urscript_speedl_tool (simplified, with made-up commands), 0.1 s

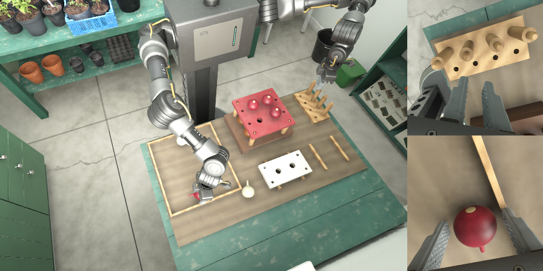R -15 1028 280, -17 98 -3, 19 0 -98, 68. L 544 899 762, 0 100 1, -16 1 -99, 19. Base. Camera 1068, 0 88 48, 100 0 0

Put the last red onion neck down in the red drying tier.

right: speedl(in_tool([0.000, 0.003, 0.004, 0.00, 0.00, 0.00]), a=5)
right: rq_move(150)
left: speedl(in_tool([0.000, 0.000, 0.000, 0.00, 0.00, 0.00]), a=5)
left: rq_move(210)
set_base([0.000, 0.000, 0.00])
